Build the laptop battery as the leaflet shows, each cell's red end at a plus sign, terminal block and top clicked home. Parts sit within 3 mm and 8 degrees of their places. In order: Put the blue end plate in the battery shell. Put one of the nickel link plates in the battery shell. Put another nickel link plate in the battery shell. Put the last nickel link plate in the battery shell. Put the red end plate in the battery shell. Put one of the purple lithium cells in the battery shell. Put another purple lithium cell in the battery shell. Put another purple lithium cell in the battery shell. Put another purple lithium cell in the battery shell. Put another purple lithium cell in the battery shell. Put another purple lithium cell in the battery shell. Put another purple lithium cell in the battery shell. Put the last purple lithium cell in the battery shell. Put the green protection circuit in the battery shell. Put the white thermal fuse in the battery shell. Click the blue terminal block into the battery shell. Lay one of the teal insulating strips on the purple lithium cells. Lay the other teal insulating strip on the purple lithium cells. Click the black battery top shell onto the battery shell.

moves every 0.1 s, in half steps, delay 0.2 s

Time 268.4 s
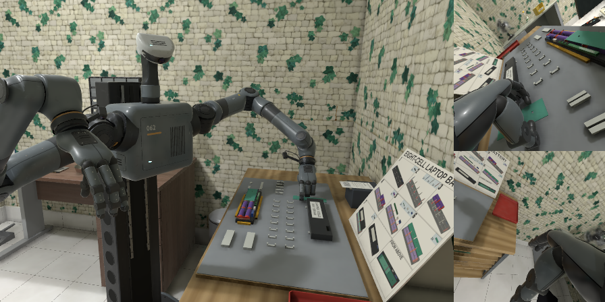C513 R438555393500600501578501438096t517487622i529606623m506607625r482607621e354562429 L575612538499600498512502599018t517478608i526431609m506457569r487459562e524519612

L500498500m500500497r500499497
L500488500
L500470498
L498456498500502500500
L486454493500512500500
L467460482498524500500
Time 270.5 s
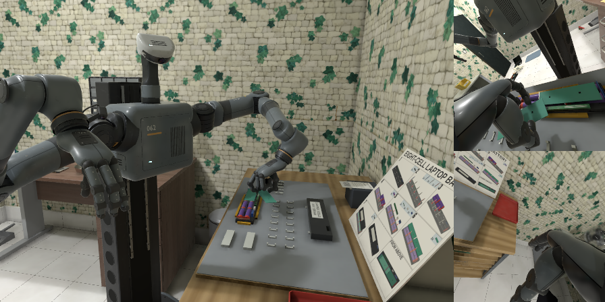C513 R438555393500600500578501438096t517487622i529606623m506607625r482607621e354562429 L527599512496600500598504519018t517478608i526431610m506457566r487458558e538523595

L459518476500530500500
L471520484500522500500
L481522491500514500500
L492518496
L498510500498502500500
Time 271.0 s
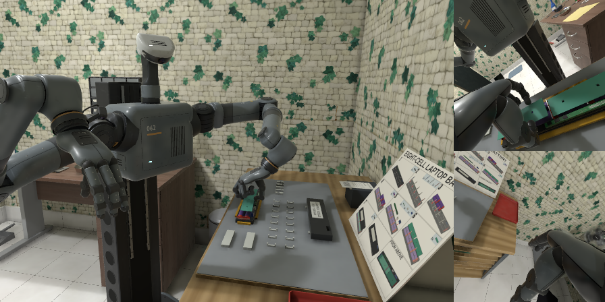C513 R438556393500600501578501438096t517487622i529606623m506607625r482607621e354562429 L517604507496600501600504493018t517478608i526431610m506457566r487458558e543529584

hold
hold
hold
L500502500500498500500
L500504502498496500500
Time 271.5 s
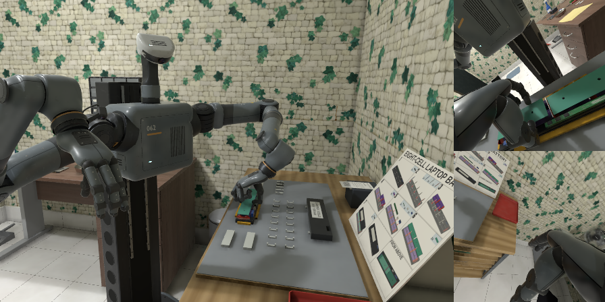C513 R438555393500600501578501438096t517487622i529606623m506607625r482607621e354562429 L517605507496600501600504493018t517478608i526431610m506457566r487458558e543529584

L500506502
L500506500e500494500
L500504500
L500504500
hold
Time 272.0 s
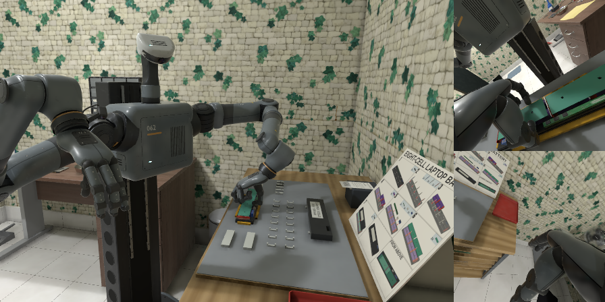C513 R439555393500600501578501438096t517487622i529606623m506607625r482607621e354562429 L517607507496600500600504494018t517478608i526431609m506457566r487458558e543529584

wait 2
Lt501499500i500503499
Lt501500500i500501500
Lt500501500i500499500
Lt500502500i500498500
Lt499503500i500497500
Lt500504500i501495500m500500501r500500501
Lt500505501i501495500m500500504r500501504
Lt500504500m500500506r500501505
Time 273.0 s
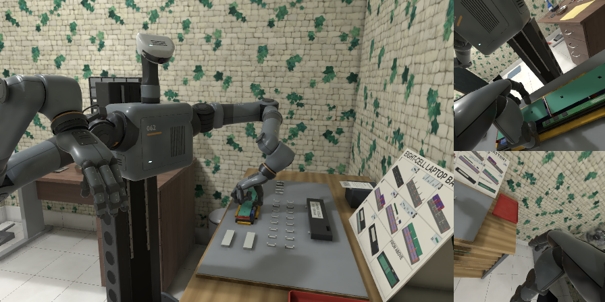C513 R438555393500600501578501438096t517487622i529606623m506607625r482607621e354562429 L517607507496600500600504494021t517480608i526428610m506457566r487458558e543529584

Lt500502500m500500506r500501506
Lm500500505r500501505
Lt500499500
Lr500500502
L500496500m500499501
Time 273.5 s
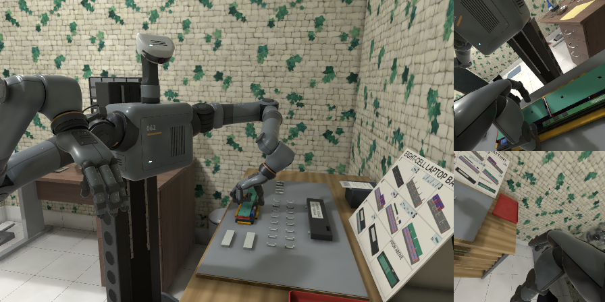C513 R438555393500600501578501438096t517487622i529606623m506607625r482607621e354562429 L517607507496600500600504494027t517484608i527424610m506457573r487460565e543529584

L500492500
L500486500
L498482500
L500482500
L500486500
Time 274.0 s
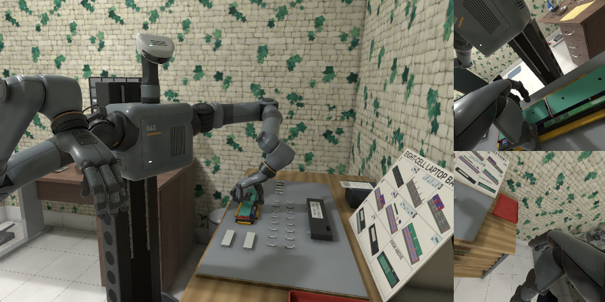C513 R439555393500600501578501438096t517487622i529606623m506607625r482607621e354562429 L517604507496600500600504494027t517483608i527424610m506456575r487460567e543528585

L500492500
L500496500
hold
hold
L500494500
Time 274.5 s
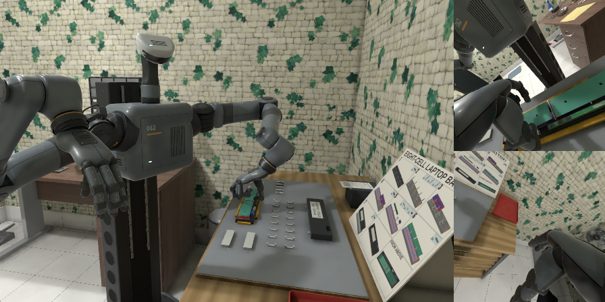C513 R438555393500600501578501438096t517487622i529606623m506607625r482607621e354562429 L517602507496600500600504494027t517483608i527424610m506456575r487460567e543527585

L500486500
L500480500
L500478500
L500486500
hold
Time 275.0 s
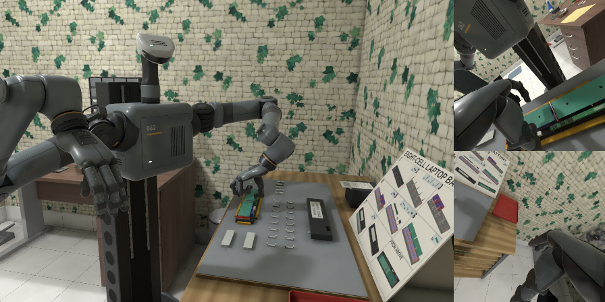C513 R438555393500600501578501438096t517487622i529606623m506607625r482607621e354562429 L517598507496600500600504494027t517483608i527424610m506456575r487460567e542526586

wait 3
Lt500500501i500499501m500500501
Lt500504507i500493509m500499512
Lt500514513i501482514m500486534
Lt500525513i502476512m500463546
Lt500524508i502481506m500442537
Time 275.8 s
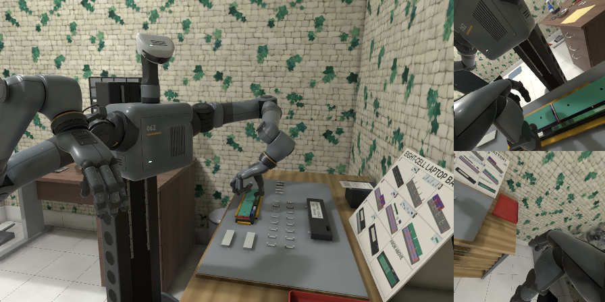C513 R438555393500600501578501438096t517487622i529606623m506607625r482607621e354562429 L517598507496600500600504494043t517491618i528411622m506452598r487460567e542525586

Lm500455518
Li500496499m500469502
Lt500503499i500497499m500487499
hold
hold
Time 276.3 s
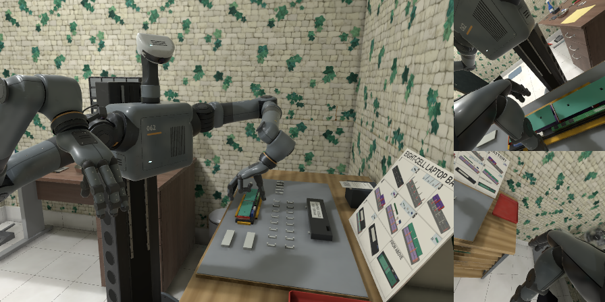C513 R438555393500600501578501438096t517487622i529606623m506607625r482607621e354562429 L517598507496600500600504494096t517512622i529395624m506395625r487460567e542525586

L506490500t500489502i499509502m500507500
L514482497500502500500m500512500
L528480490500504500500i499508501m500512500
L543480486500504500500t500495500i500504500m500505500
L565482480500506500500t500497500i500503500m500504500
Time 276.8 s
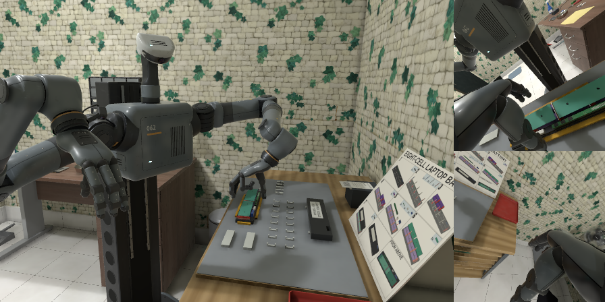C513 R438555393500600500578501438096t517487622i529606623m506607625r482607621e354562429 L520595506496600500600504493083t517502624i528402625m506403625r487460567e542525585

L579486478500508498500t500500499i500501500m500501500e512504461
L595490473502508498500t500495501i500503500m500505500r500500499e513504451
L603494470502510498500t500499500i500501500m500501500r500500501e513508443
L608500468500510496500t500495500m500502500r500500499
L608504468500510496500t500502500i500501500m500499500r500500501
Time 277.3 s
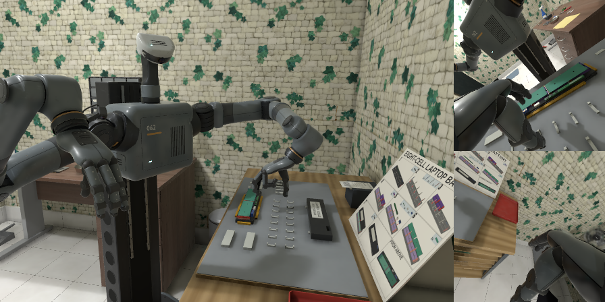C513 R438556393500600500578501438096t517487622i529606623m506607625r482607621e354562429 L546591498497600500599503484074t517498624i528406625m506408625r487460567e546527574

L601508472500510496500t500502500
L591512475500510496500
L577518478500508496500e498512426
L561520481500506496500e494512434
L539522488
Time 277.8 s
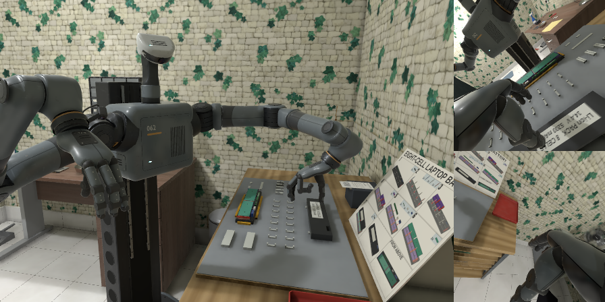C513 R439555393500600500578501438096t517487622i529606623m506607625r482607621e354562429 L571594491498600500597502476075t517499624i528407625m506407625r487460567e547532554

L520524495
L508516500
L502508500
hold
hold
